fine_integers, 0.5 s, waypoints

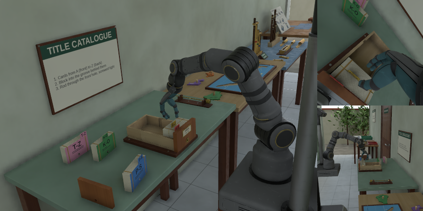R 487 -30 135, -31 0 -95, 95 0 -31, 38, tips 13 14 104, 18 64 105, 4 64 105. Base. Camera -160 915 677, 55 -74 -39, -82 -57 -7
48695,-3029,13546,-20519,-20545,3203,3790,1309,1380,10450,1797,6426,10504,374,6434,10516,0,0,0

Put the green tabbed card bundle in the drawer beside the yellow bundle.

48746,-3090,16208,-21750,-21786,763,3766,1303,1402,10449,1786,6394,10501,377,6438,10512,10,3,0
